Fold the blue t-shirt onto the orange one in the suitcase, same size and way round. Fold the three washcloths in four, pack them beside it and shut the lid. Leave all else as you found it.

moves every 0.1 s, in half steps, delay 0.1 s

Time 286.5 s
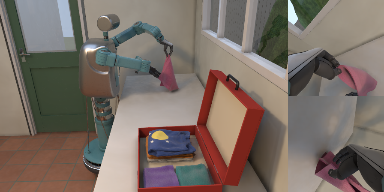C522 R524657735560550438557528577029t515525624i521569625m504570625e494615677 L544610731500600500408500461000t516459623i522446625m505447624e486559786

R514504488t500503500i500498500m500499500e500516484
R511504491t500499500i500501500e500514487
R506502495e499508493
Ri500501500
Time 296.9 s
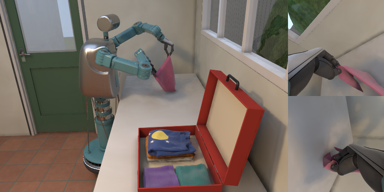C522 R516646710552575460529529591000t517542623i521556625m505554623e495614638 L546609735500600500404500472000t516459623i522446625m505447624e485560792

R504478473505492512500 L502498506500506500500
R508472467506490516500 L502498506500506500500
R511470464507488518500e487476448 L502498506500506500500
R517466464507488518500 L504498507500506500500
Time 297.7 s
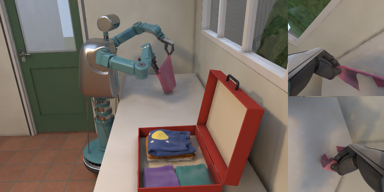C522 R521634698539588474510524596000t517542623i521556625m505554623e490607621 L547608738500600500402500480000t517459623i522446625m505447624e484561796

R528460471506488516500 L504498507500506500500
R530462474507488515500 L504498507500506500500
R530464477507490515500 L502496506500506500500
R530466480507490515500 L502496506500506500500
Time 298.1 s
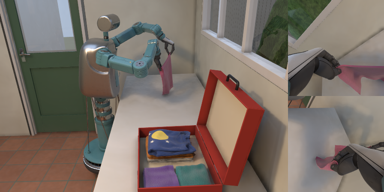C522 R526627693532593480500521598000t517542623i521556625m505554623e489604619 L548608739500600500401500484000t517459623i522446625m505447624e484561798

R528466481507490515500 L504498507498506501500
R531468484507490515500 L504498507498506501500
R532470486505490515500 L502498506500506500500
R532472486505490515500 L502498506500506500500
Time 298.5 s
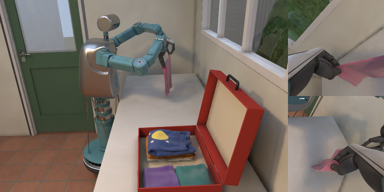C522 R533619689521597489489514598000t517542623i521556625m505554623e491600621 L548607740500600500401500489000t517459623i522446625m505447624e484562800

R534470487506492513500 L502498506500504500500
R533472490505492512500 L502498506500504500500
R533474490505492512500 L502498506500506500500
R535476491505492512500 L502498506
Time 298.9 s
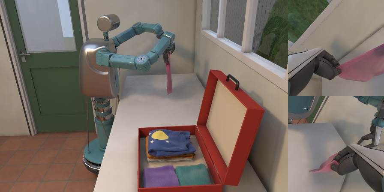C522 R540613687512599494481509598000t517542623i521556625m505554623e495596628 L549607741500600500400500493000t517459623i522446625m505447624e483562801

R533478493503492510500 L502498506500504500500
R532478494505494509500 L502498506500504500500
R532480494505494509500 L502498506500504500500
R529480494502494509500m500495498 L502500506500504500500
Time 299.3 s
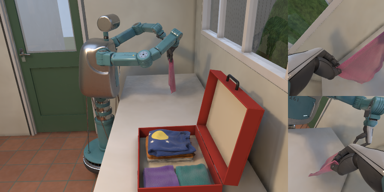C522 R546608686504600499475503597000t517542623i521556625m505555624e498589637 L549606742500600500400500496000t517458623i522446625m505447624e483563802

R526484496501496507500 L502500506
R516490497501498504500
hold
hold
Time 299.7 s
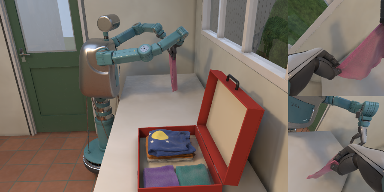C522 R550605685500600501472499596000t517542623i521556625m504556624e499584645 L549606743500600499400500498000t516458623i522446625m504447624e483563803

hold
hold
hold
hold
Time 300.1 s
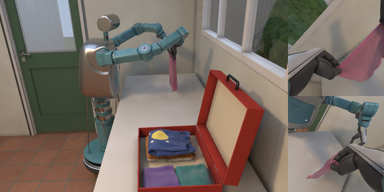C522 R550605685500600500472500596000t517542623i521556625m504556624e499584644 L549606743500600499400500498000t516458623i522446625m504447624e483563803

hold
hold
hold
hold
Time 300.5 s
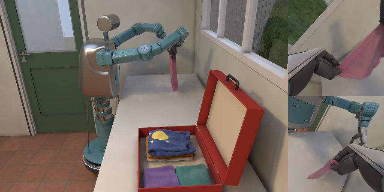C522 R550605685500600500472500596000t517542623i521556625m504556624e499584644 L549606743500600499400500498000t516458623i522446625m505447624e483563803

hold
hold
hold
hold
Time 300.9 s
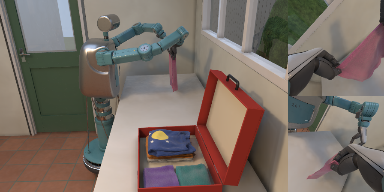C522 R550605685500600500472500596000t517542623i521556625m504556624e499584644 L549606743500600499400500498000t516458623i522446625m504447624e483563803

hold
hold
hold
hold
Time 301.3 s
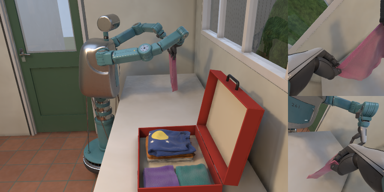C522 R550605685500600500472500596000t517542623i521556625m504556624e499584644 L549606743500600499400500498000t516458623i522446625m504447624e483563803

hold
hold
hold
hold
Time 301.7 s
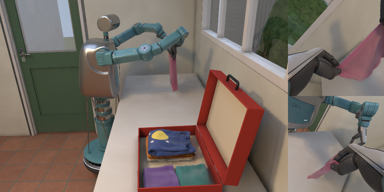C522 R550605685500600500472500596000t517542623i521556625m504556624e499584644 L549606743500600499400500498000t516458623i522446625m504447624e483563803

hold
R499504496500498500500 L503504503502502499500
R495506497500496500500 L504506502502506499500
R493508498499494498500 L505508503501508502500
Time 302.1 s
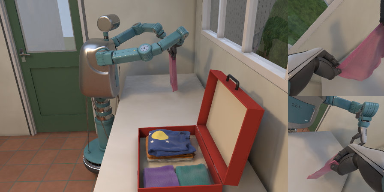C522 R550606685500600501470499595000t517542623i521556625m504556624e499584644 L550606743500600500400500499000t516458623i522446625m504447624e483563803

R492508497499492498500 L507508502501508502500
R490510498500490500500 L508510501500508500500e501504502
R487510498500488500500 L508510501500510500500e500502503
R487510498498486501500 L508510501500510500500
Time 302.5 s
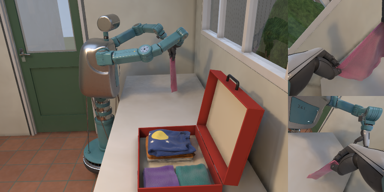C522 R548607685500600501465500594000t517542623i521556625m504556624e499585644 L551608742500600500400500505000t516458623i522446625m505447624e483564803

R487512498498486501500 L508510501500510500500
R487512500500486500500 L510512499500512500500
R487512500500486500500 L509512498500512500500
R487510500500488500500 L509510498500510500500
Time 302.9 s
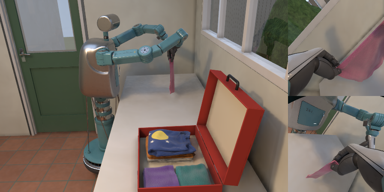C522 R545610685500600500454500589000t517542623i521556625m504556624e499588643 L553610742500600500401500514000t517458623i522446625m505447624e484567804

R488508502500488500500e496500493 L509508498500510500500
R488508502500488500500e498496491 L507510496500510500500
R490508501500488500500e498498494 L506510498500508500500
R492508499500490500500e499500496 L506508498500508500500
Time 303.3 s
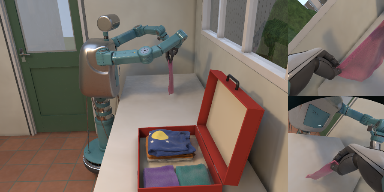C522 R543612685500600500446500584000t517542623i521556625m504555624e499588642 L555612742500600500402500521000t516458623i522446625m505447624e485569804

R493504501500494500500e498500494 L504504499500506500500
R496502501500496500500e502496499 L502502499
hold
hold
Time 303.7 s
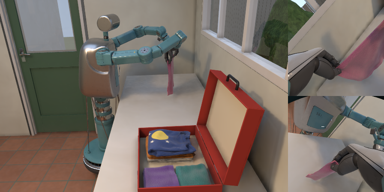C522 R542612686500600500442500582000t517542623i521556625m504554624e499587642 L555613741500600500403499524000t516458623i522446625m505447624e485569804

hold
L500500500
hold
hold
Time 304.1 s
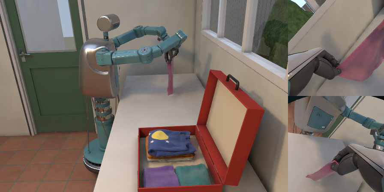C522 R542612686500600500442500582000t517542623i521556625m504554624e499587642 L555613741500600500403500524000t516458623i522446625m505447624e485569804

hold
hold
hold
hold
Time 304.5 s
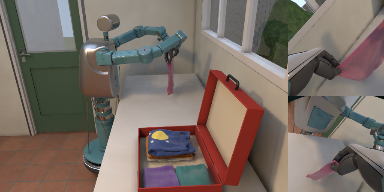C522 R542612686500600500442500582000t517542623i521556625m504554624e499587641 L555613741500600500403500524000t516458623i522446625m505447624e485569803

hold
hold
hold
hold
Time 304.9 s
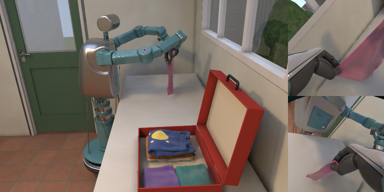C522 R542612686500600500442500582000t517542623i521556625m504554624e499587641 L555613741500600500403500524000t516458623i522446625m505447624e485569803

hold
hold
hold
R493512501 L494510502
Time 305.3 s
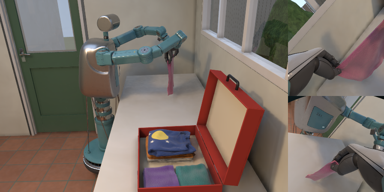C522 R542612686500600500442500582000t517542623i521556625m504554624e499587641 L555613741500600500403500524000t516458623i522446625m505447624e485569803

R487522503 L488522505
R484528503 L485530507
R483528504 L482530507
R477530504 L478530508
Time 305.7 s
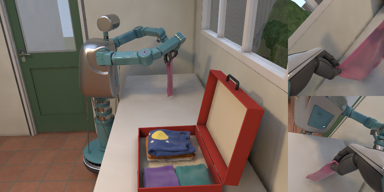C522 R539617686500600500442500582000t517542623i521556625m504554624e498593637 L553618742500600500403500524000t516458623i522446625m505447624e484571807

R474530504 L474530506
R470530505 L472530508
R468530506 L468530509
R465532506 L465532509e488502523
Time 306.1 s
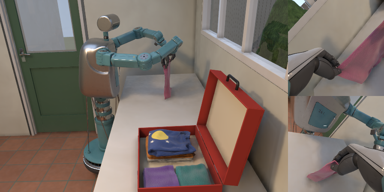C522 R534623687500600500442500582000t517542623i521556625m504555624e497597633 L548623743500600500403500524000t517458623i522446625m505447624e483573810

R464534507 L464532510
R462534508 L462532508
R461532510 L461534510
R458534509 L459534511500502500500
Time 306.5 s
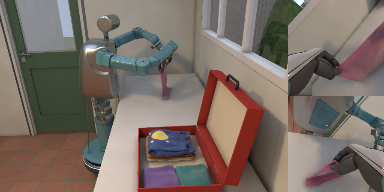C522 R527630689500600500442500582000t517542623i521556625m504555624e494604627 L541630745500600500403500524000t517458623i522446625m505447624e481574815

R458534509e483520477 L459534511
R458534509e483518477 L458534512
R458534509 L458534512
R458536509 L458536512
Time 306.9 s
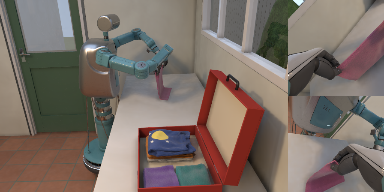C522 R517638691500600500442500582000t517542623i521556625m504555624e490610622 L531638748500600500403500524000t517458623i522446625m505447624e478578821

R458534509 L458534509
R458532509 L458532509
R460532508 L459532511
R461532510 L462532511
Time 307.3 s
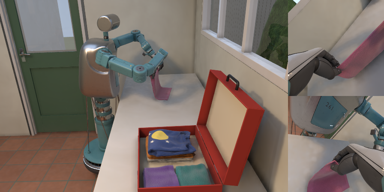C522 R508645694500600500442500582000t517542623i521556625m504555624e487614619 L522645750500600500403500524000t517458623i522446625m505447624e475582825

R461532510 L461532510
R462530508 L462530508e492512509
R464528507 L465528509e492510509
R467528507 L468526509
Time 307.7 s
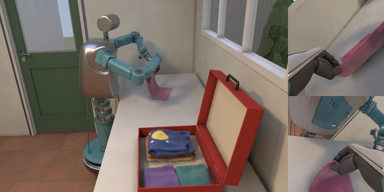C522 R500651696500600500442500582000t517542623i521556625m504555624e484618617 L514652752500600500403500524000t517458623i522446625m505447624e474585828

R470526508 L468526509
R472524508 L470524508
R471522506 L472522508
R473520505 L474522506
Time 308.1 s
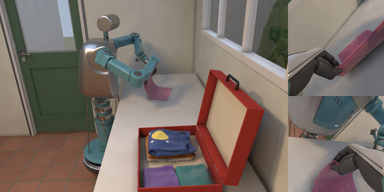C522 R493657697500600500442500582000t517542623i521556625m504555624e482621616 L507657753500600500403500524000t517458623i522446625m505447624e472589830

R480516504 L480518507
R497508500 L496508501
R513498497 L513498497
R526494494 L526494494
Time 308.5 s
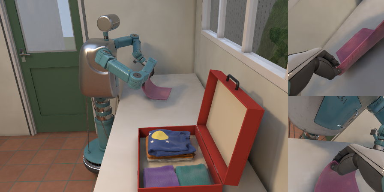C522 R490659698500600500442500582000t517542623i521556625m504555624e481623616 L504660754500600500403500524000t517458623i522446625m505447624e471591831

R530494492 L530494492
R532496491 L533496493e512488487
R533498490 L536498493
R535500491 L535500491
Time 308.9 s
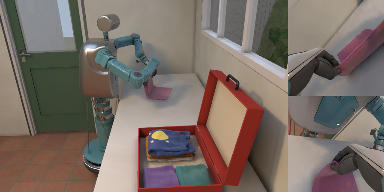C522 R496658696500600500442500582000t517542623i521556625m504555624e482621616 L510659753500600500403500524000t517458623i522446625m505447624e474589828

R535504491 L535502491
R533508493e507492505 L532508494
R530510492 L529512494
R526512494 L526512494
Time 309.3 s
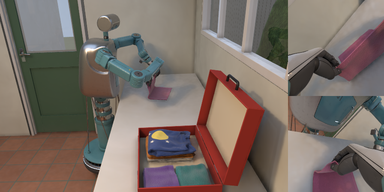C522 R503659695500600500442500582000t517542623i521556625m504555624e484620618 L518659751500600500403500524000t517458623i522446625m505447624e476589825

R520510493 L522510495
R512506495 L514506498
R504502499
hold
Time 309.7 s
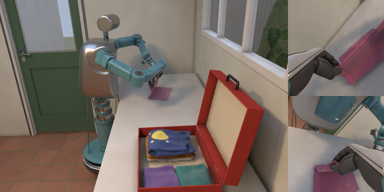C522 R508661693500600500442500582000t517542623i521556625m504555624e484620619 L522661750500600500403500524000t517458623i522446625m505447624e478590823

L498500501
hold
hold
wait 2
R508500494500502500500 L509500495
